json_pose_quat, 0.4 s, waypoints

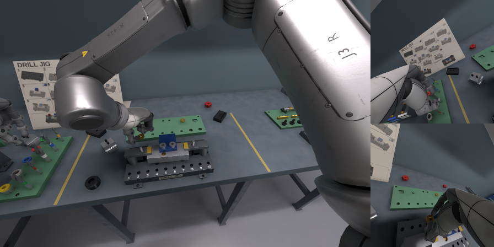R 482 84 123, 6 1 -100, 79 -61 4, 7, tips 17 35 122, 19 67 124, 7 49 69, -11 46 62. L 462 380 192, 0 0 -100, -97 -23 0, 6, tips 16 -34 134, 17 -67 135, 7 -47 80, -11 -43 71. Base. Head -9 41. Camera 138 -10 464, 74 -12 -66, -16 -99 0
{"right": {"position": [0.482, 0.084, 0.123], "rotation": [0.008, 0.897, 0.440, 0.032], "gripper": 0.007, "thumb": [0.017, 0.035, 0.122], "index": [0.019, 0.067, 0.124], "middle": [0.007, 0.049, 0.069], "ring": [-0.011, 0.046, 0.062]}, "left": {"position": [0.462, 0.380, 0.192], "rotation": [0.000, -0.784, 0.621, -0.001], "gripper": 0.006, "thumb": [0.016, -0.034, 0.134], "index": [0.017, -0.067, 0.135], "middle": [0.007, -0.047, 0.080], "ring": [-0.011, -0.043, 0.071]}, "base": [0.000, 0.000, 0.000], "head": [-0.157, 0.716]}

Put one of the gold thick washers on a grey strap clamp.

{"right": {"position": [0.450, 0.086, 0.120], "rotation": [0.012, 0.867, 0.498, 0.006], "gripper": 0.000, "thumb": [0.018, 0.041, 0.120], "index": [0.020, 0.061, 0.121]}, "left": {"index": [0.016, -0.067, 0.135]}, "head": [-0.154, 0.715]}
